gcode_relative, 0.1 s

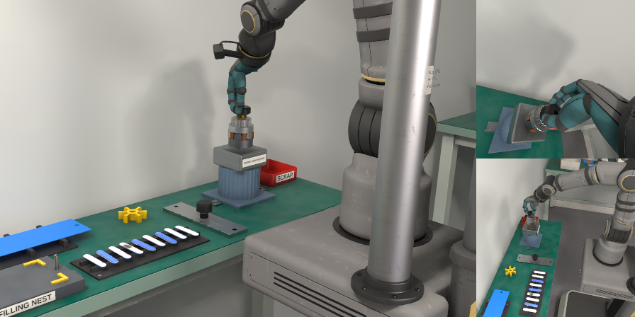R 471 -76 989, 0 0 -100, 87 -50 0, 23, tips 16 23 104, 19 56 105, 6 61 104. Base. Camera -483 821 1264, 70 -66 -28, -68 -73 3

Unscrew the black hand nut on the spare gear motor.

G91 G1 X-0.8 Y-0.1 Z0.0 A-0.2 B0.1 C7.8 S7.6
